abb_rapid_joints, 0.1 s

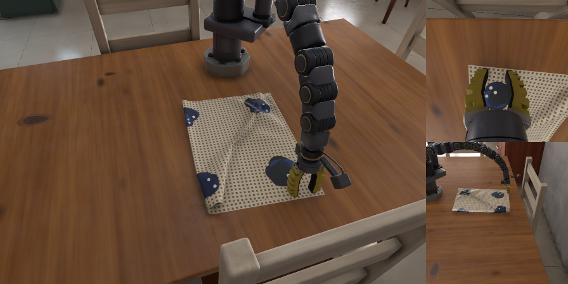R joints -38 26 -6 12 1 14 8, 403 420 40, 16 14 -98, 67 -74 0, 32. Camera 816 422 576, -59 -34 -74, -51 86 0
MoveAbsJ [-38.4,25.8,-6.3,11.8,1.0,14.3,7.8], vmax, fine, tool0;
g_MoveTo 31.7;

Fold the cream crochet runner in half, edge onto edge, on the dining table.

MoveAbsJ [-38.0,25.7,-6.5,12.0,2.1,14.0,5.6], vmax, fine, tool0;
g_MoveTo 28.1;
